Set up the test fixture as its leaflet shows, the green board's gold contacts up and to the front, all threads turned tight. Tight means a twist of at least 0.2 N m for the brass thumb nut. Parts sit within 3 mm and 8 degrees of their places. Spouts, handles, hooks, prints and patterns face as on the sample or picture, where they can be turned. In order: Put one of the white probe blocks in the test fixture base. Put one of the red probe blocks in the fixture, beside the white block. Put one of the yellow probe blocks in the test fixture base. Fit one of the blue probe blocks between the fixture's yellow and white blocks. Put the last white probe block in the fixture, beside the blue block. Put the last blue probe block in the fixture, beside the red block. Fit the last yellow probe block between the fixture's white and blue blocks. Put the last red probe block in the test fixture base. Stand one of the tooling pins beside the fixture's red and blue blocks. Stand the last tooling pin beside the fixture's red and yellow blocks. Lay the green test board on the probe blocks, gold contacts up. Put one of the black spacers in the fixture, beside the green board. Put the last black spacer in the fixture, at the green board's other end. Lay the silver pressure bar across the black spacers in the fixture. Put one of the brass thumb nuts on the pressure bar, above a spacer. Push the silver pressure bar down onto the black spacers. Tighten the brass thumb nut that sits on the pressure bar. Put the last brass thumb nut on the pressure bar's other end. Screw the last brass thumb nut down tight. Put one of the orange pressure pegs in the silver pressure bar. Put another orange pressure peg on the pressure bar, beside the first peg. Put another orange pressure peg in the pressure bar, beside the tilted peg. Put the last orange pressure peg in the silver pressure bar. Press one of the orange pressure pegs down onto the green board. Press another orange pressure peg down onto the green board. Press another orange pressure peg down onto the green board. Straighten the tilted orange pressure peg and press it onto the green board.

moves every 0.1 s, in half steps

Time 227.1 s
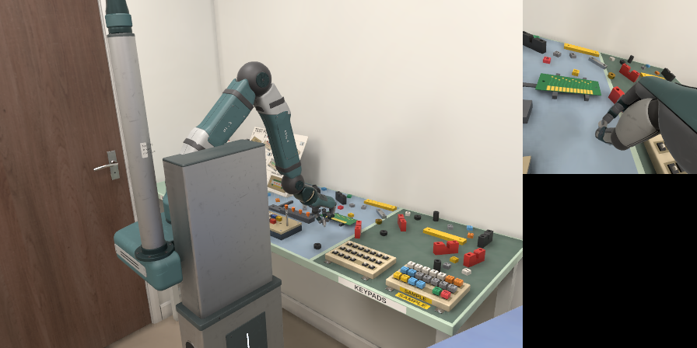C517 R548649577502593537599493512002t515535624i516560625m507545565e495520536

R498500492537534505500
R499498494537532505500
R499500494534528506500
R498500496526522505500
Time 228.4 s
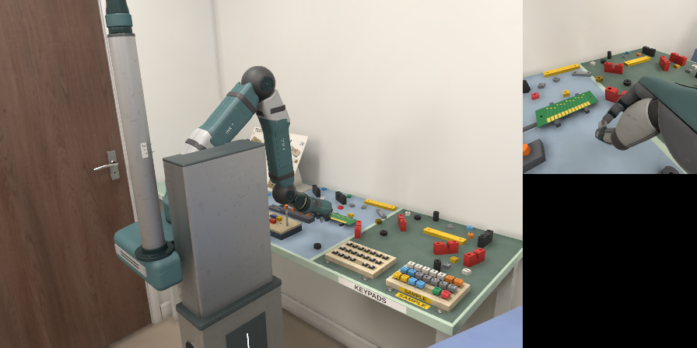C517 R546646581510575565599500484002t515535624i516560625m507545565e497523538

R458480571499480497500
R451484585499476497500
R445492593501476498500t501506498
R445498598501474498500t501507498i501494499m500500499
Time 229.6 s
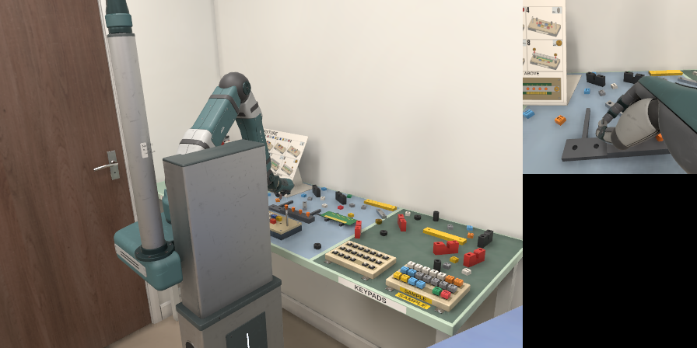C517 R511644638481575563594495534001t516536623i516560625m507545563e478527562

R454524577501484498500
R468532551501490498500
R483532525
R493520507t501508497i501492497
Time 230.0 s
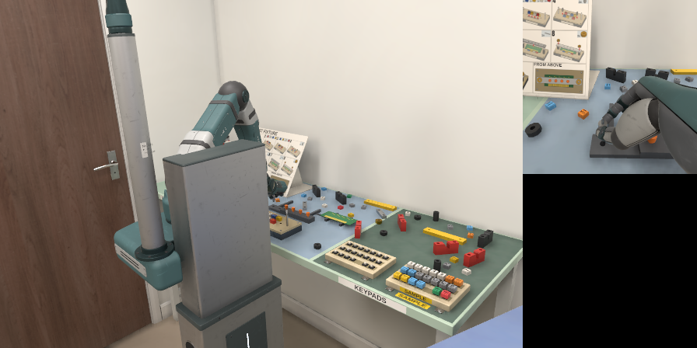C517 R505650648477575562591494540001t516536623i516560625m507545563e476534569

R497506501500500500500t501504499i500495499
Rt500503499i500496499m500500501
Ri500496499
Rm500500502
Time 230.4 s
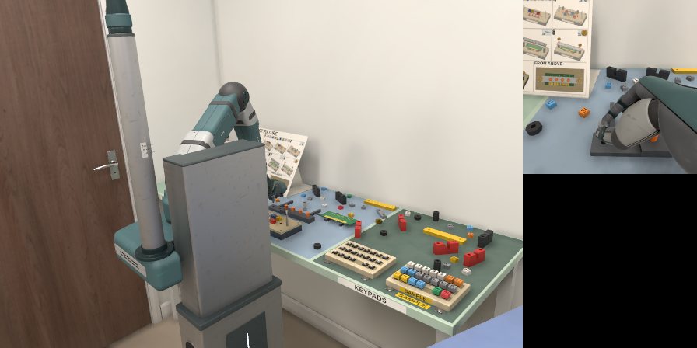C517 R505651648477575562591494540002t515536624i515560626m507545564e476534570

R499508497499498497500
R498516496501496496500
R498518499501498496500
R498516499
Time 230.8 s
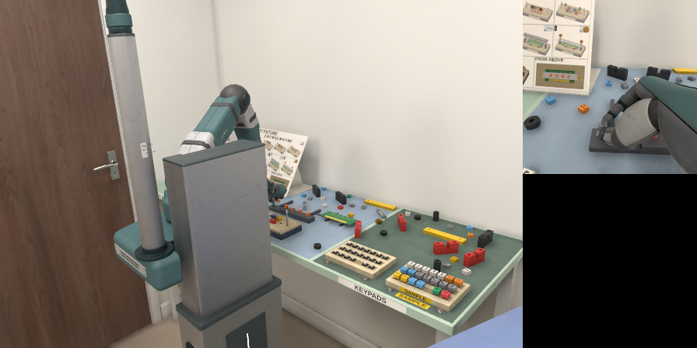C517 R505654647478575562590492542002t515536624i515560626m507545565e477536571

R498514499
R500512500
R500510500
R500510500
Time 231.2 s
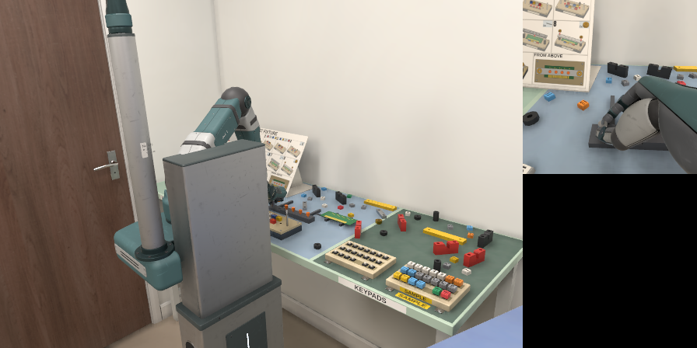C517 R504657647478575562590492542002t515536624i515560626m507545565e477539572

R500506500
hold
hold
Rt500502499i500498499
Rt500501500i500499500
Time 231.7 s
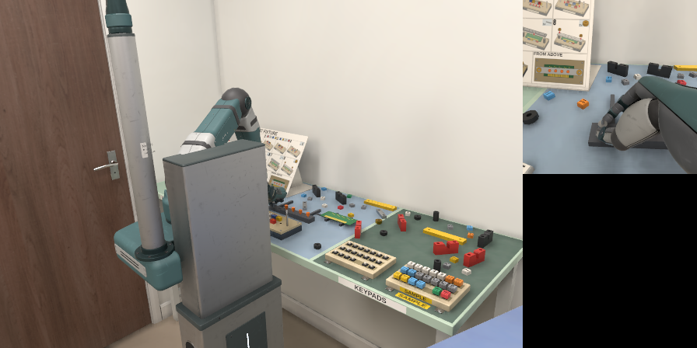C517 R504657647478575562590492542002t515535624i515560625m507545565e478539573

Rt500498500i500502500
Rt500496500i500504500
Rt500491500i500508499m500500502
Rm500501503
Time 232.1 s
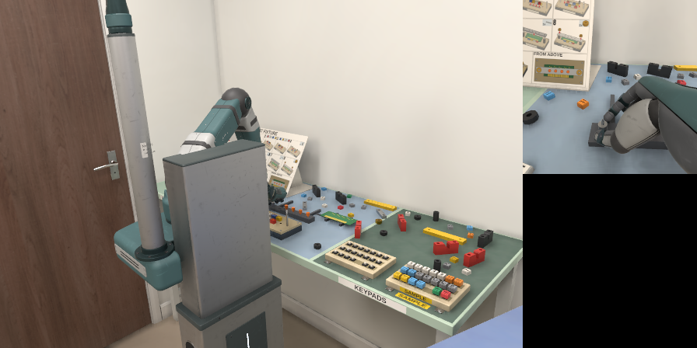C517 R504657647478575562590492542011t515529624i516566625m507545566e478539573

Ri500504500m499499506
Rm499499506
Rt500499501m500498504
Rm500500502
Rm500500502
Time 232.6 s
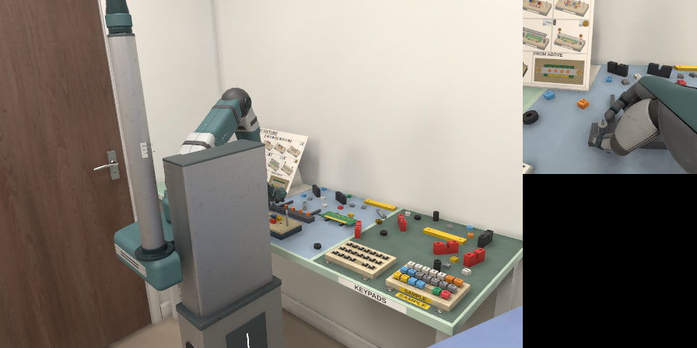C517 R504657647478575562590492542016t515525625i516569625m506543573e478539573

hold
R500500500498498499500
R500500500493496496500
R501498503487492494500
R501496506482488491500
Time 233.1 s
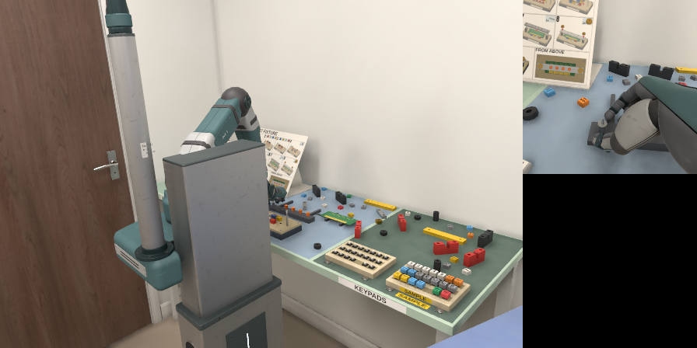C517 R505657647478579558589492545015t515525625i516569625m506543574e477538572

R500496507476484489500
R498498506473480489500
R500496507473478487500
R500498507473478487500
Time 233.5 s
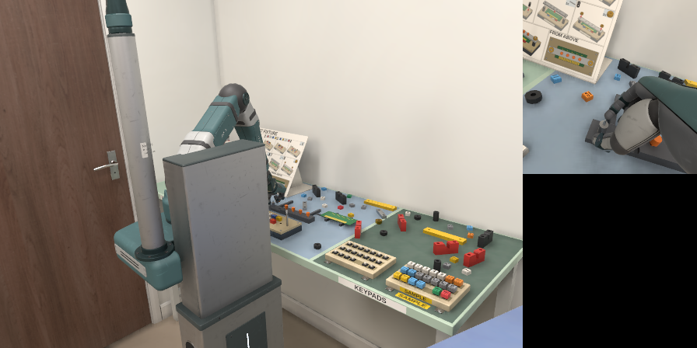C517 R505657648479590539581494558015t515525625i516569625m506543574e476536571

R500498507474478488500
R500498507476476489500
R498498506478474486500
R497498505481472485500
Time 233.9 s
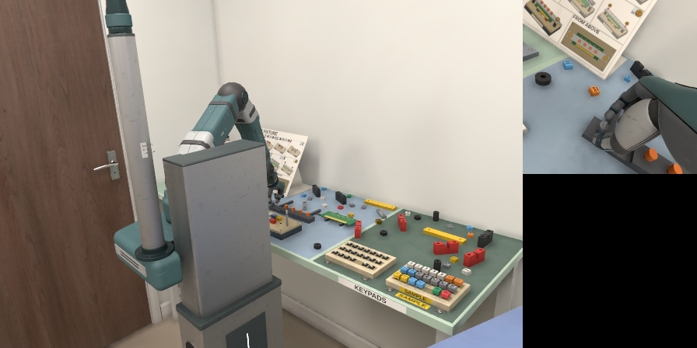C517 R505657649482596521571498570015t515525625i516569625m506543574e475535571

R497498505484472484500
R498498503486472481500
R498498503488472482500
R496500502489474483500
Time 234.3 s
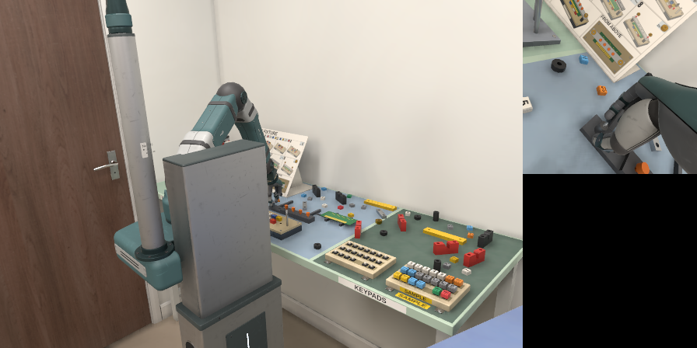C517 R505657649493600506552499585015t515525625i516569625m506543574e474535571

R496500502490478486500
R499500502494484491500
R499500502496490495500
hold
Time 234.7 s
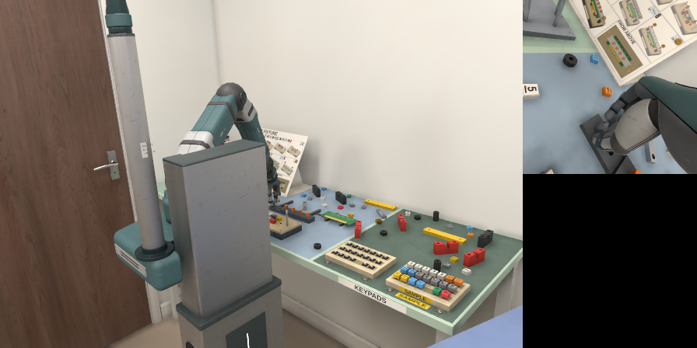C517 R505657649500600501542500591015t515525625i516569625m506543574e474535571

hold
hold
Rt500506500i499496500
R498500499
Rt500506500i500495500
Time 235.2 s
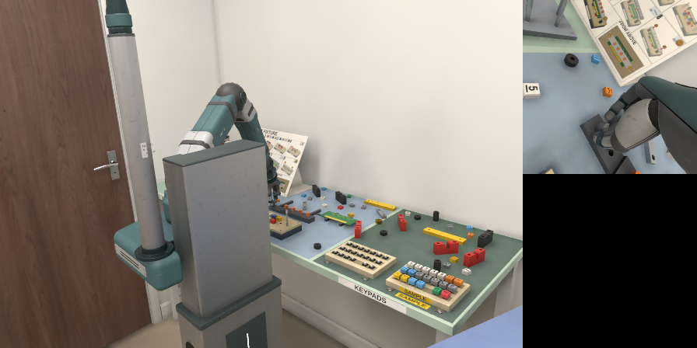C517 R504657649500600500541500591010t515529625i515566625m506543574e474535571

Rt500506500i501495500
Rt500505500i501495500
Rt500505500i500495500
Ri500495500
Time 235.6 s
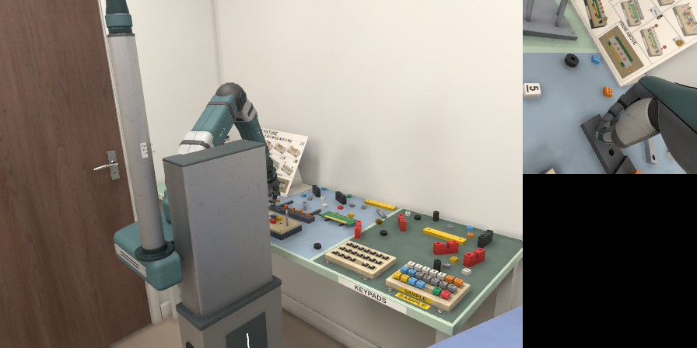C517 R504657649500600500541500591002t515535625i516561626m506543574e474535571

R500496500t500504499i500497499
R500484500t500509497i501493497m500500498
R501468498t501514495i502489496m500500497
R501448484500502500500i502488496m500500497
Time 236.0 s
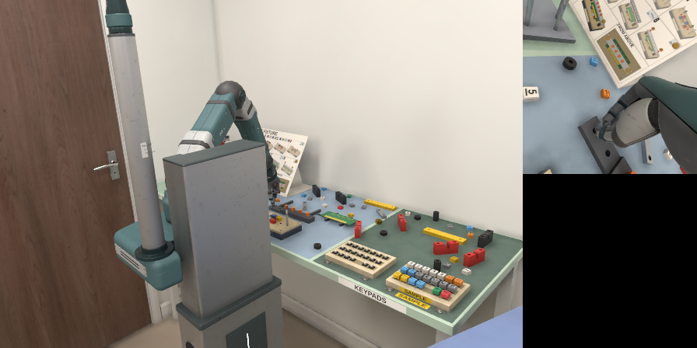C517 R504654649500600500541500591000t515536625i516560625m506543573e473533570

R503434466500504500500t502513495i502487495m500500497
R504432443500506500500m500500497
R508440423500508500500i502487496m500500497
R508454409499510502500m500500497
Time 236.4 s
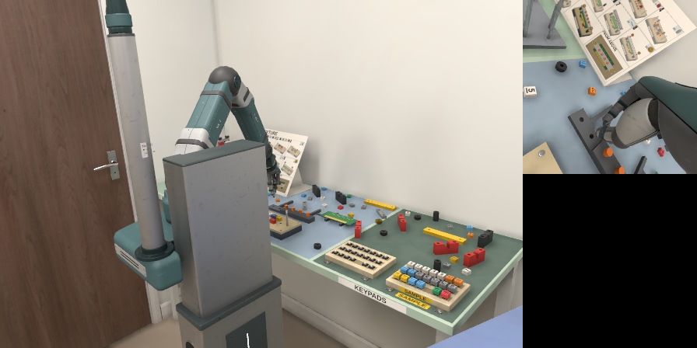C517 R505640638500600501544499590000t515536624i516560625m506544569e471520559

R510468401497510501500
R515484397497512501500m500500497
R520498398500514500500
R520506398500516500500m500500497
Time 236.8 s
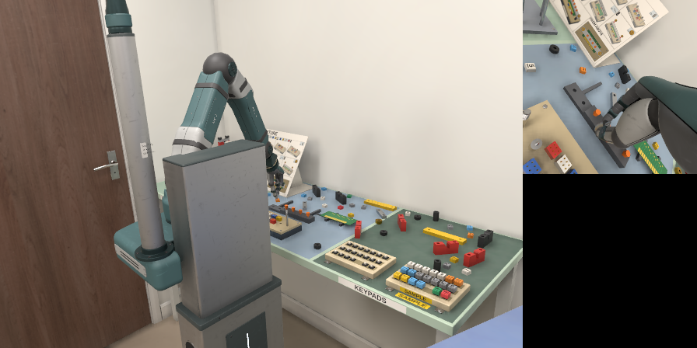C517 R507636620500600500551500586000t515536624i516560625m507544566e470511547

R515512397499516502500
R509516403497514501500
R503522413498512499500m500501498
R501526441500508500500
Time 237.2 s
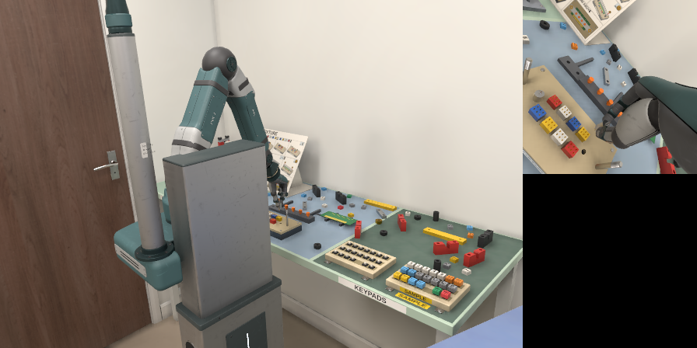C517 R510638599500600500560500580000t515536624i516560625m507544564e471508540

R501526469
R502516487497502501500
hold
hold
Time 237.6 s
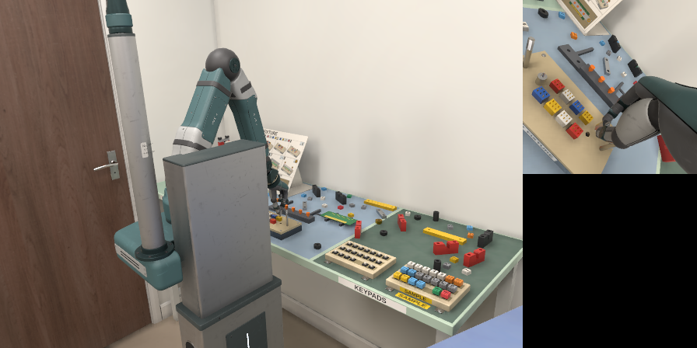C517 R510643593500600500563500578001t515536624i516560625m507545562e473509541

hold
R500506500502500497500
R500514500506500494500
R498522499506500494500
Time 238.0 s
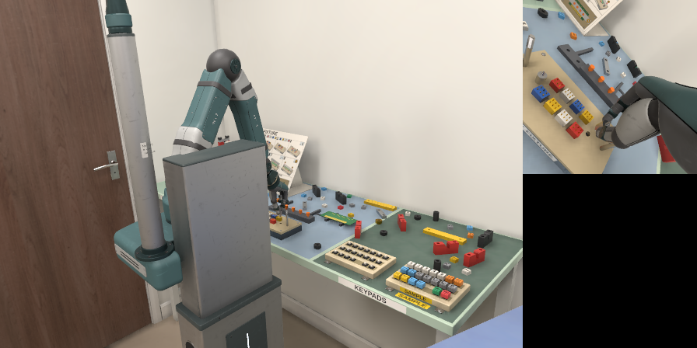C517 R510644593502600502563498578001t515536624i516560625m507545562e474510542

R498528499505500496500
R498526499
R498518499501500498500
R500510500
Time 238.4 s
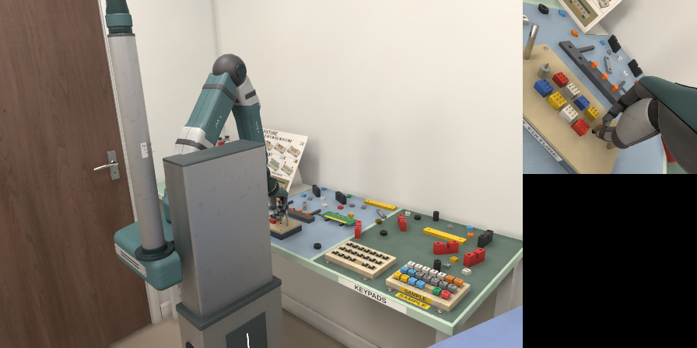C517 R509649592503600504563495578001t515536624i516560625m507545562e477513546

hold
R500500500
hold
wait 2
R498500499497498501500
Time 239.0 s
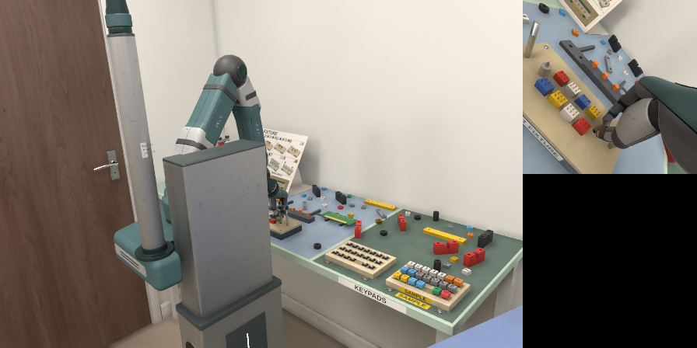C517 R509649592504600504562494578001t515536624i516560625m507545562e477514546

R498502499
R498504499
R500508500
R500508500
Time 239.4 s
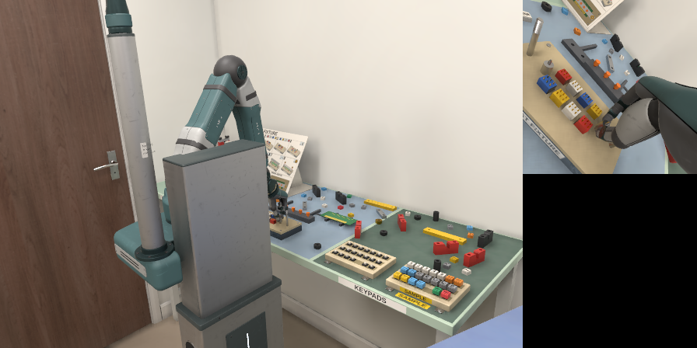C517 R509650592503600503562495578001t515537624i516560625m507545562e478514547

hold
hold
Rt502520493i504479492m500500501
R500504500t504529487i506471486
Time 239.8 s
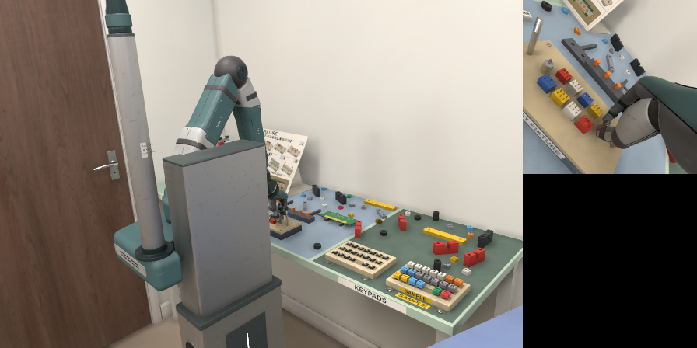C517 R509651592503600503562495578001t515537624i516560625m507545562e478514547

R500508500i505471485
R498510499t504529487
R498514499
R498516499500500500500
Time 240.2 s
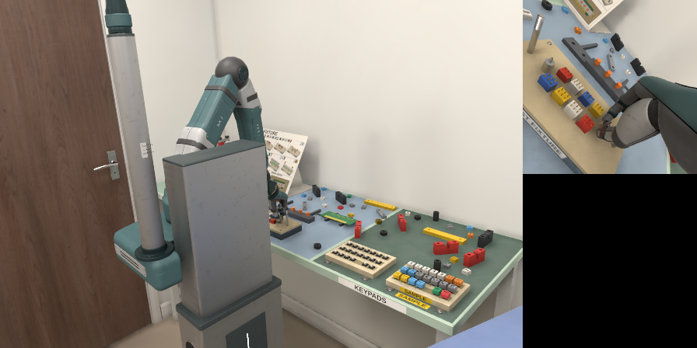C517 R509652592504600503562495578000t514537624i516559625m507545563e479515548

R500516500
R498518499500500500500
hold
hold
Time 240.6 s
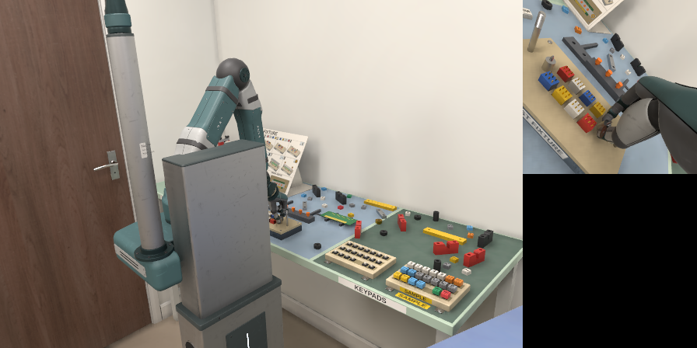C517 R509653592504600504562494578000t513537624i516558625m507545563e479516549

hold
R498508499t502516495i502485495
R498502499t500499500i500499500
R498502499t500498500i500502500
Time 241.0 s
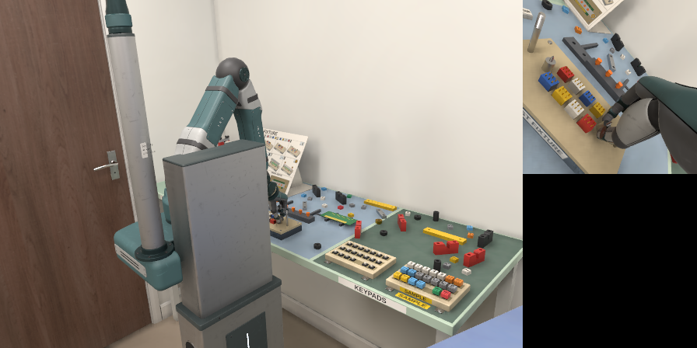C517 R509652592504600504562494578001t513536624i516559625m507545563e479516549

Rt500496500i500504500
Rt501491500i500507500m500500502
R500498500i499508500m500499505
R500488500t501494500i499505500m500500506
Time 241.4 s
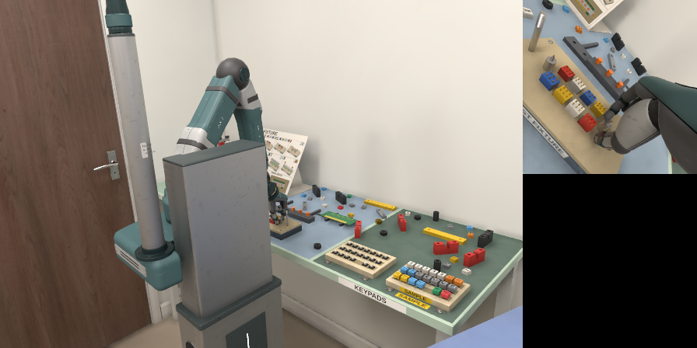C517 R509652592504600504562495578014t514527624i516568625m507544567e479516549

R500478500t501498500i499500500m500500506
R500464500m500500502
R500454500t501500500m500500502
R500458500m500500502
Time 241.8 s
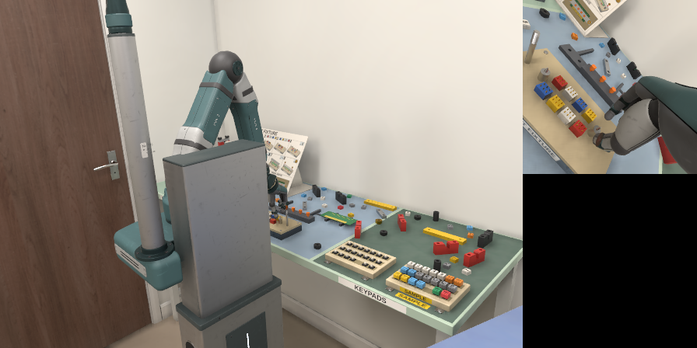C517 R509644592504600504562495578014t515526624i515567625m507544571e475511543

R500470500
R500484500m499500502
hold
Rm500500502
hold
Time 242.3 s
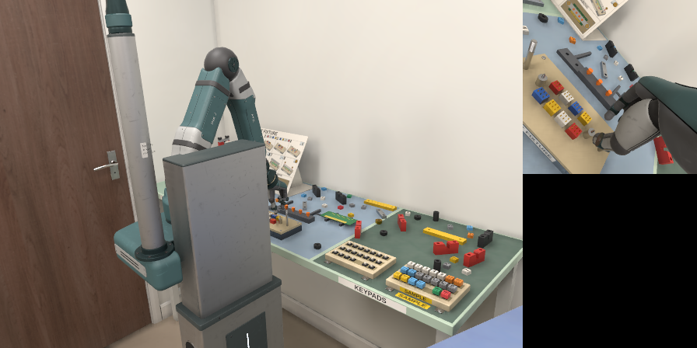C517 R509642592504600504562495578014t515526624i515567625m506544574e472508540

hold
Rt500496501i500506502m500500505
Rt500484502i500518502m499504521
Rt500472501i506530501m497525543
Rt500468498i506527498m499548543
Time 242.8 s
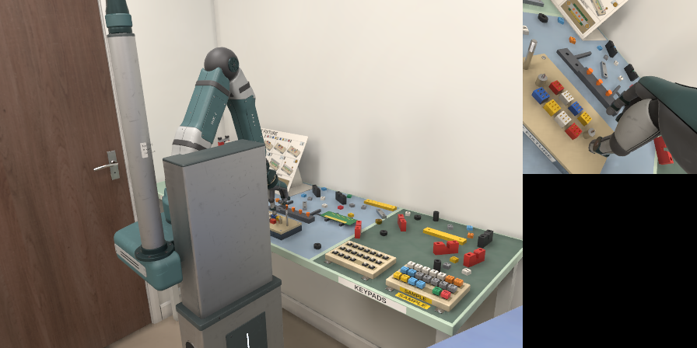C517 R509642592504600504562495578031t515517626i515580628m506545589e472508540

Rt500476497i506520497m499556527
Ri505509497m503535507
Ri503506498m502519500
hold
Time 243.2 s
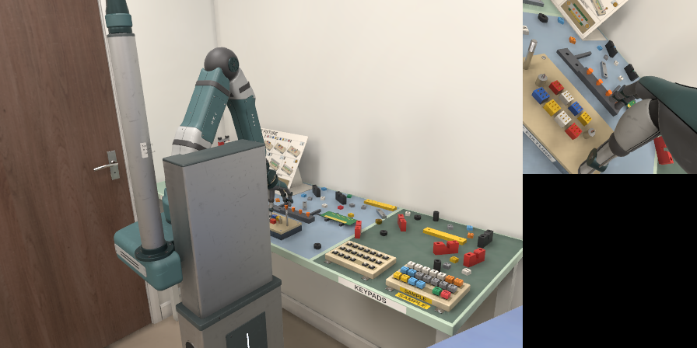C517 R509642592504600504562495578096t515488623i523605624m506602625e472508540

hold
hold
hold
hold
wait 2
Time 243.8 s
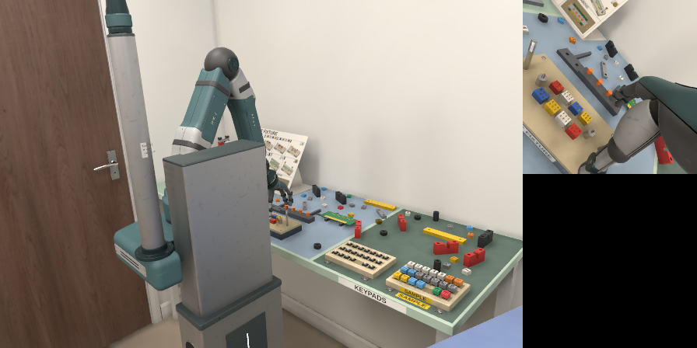C517 R509642592504600504562495578096t515488623i524606624m506606625e472508540

R509490504500502500500t500514502i500488501m500491500
R523478508t500518502i500484501m500488500
R543468514500506500500t500516501i500486500m500488500
R563466518498508499500t500505500i500495500m500489500
